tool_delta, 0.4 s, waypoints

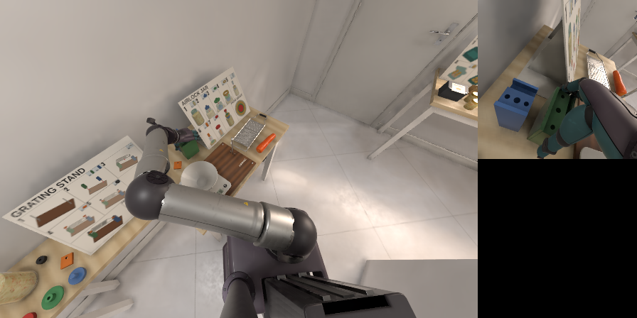R -278 673 533, -15 98 14, 68 0 74, 96, tips 15 -12 123, 21 106 124, 4 106 125, -13 107 122, -28 104 102. Base. Camera 777, 0 84 54, 100 0 0

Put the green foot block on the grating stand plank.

R500500501500500500497t500508501i500500500m500492500r500492500l500495503
